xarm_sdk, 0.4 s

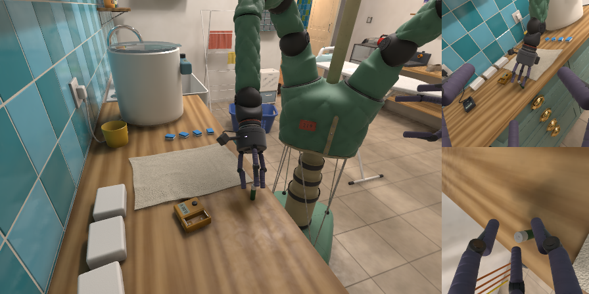R 648 -111 55, 63 37 -68, 15 -92 -36, 46. L 515 164 274, 19 -97 -13, -98 -19 0, 102. Camera 1120 18 452, -77 -38 -51, -45 89 2
right.set_servo_cartesian([648.3, -111.4, 55.0, -152.2, -39.5, -9.3])
right.set_gripper_position(383)
left.set_servo_cartesian([514.6, 163.6, 274.5, 179.7, -82.8, -78.7])
left.set_gripper_position(850)

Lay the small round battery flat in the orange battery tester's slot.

right.set_servo_cartesian([648.3, -111.6, 55.1, -152.2, -39.5, -9.4])
right.set_gripper_position(131)
left.set_servo_cartesian([514.7, 163.3, 274.4, 180.3, -82.8, -79.2])
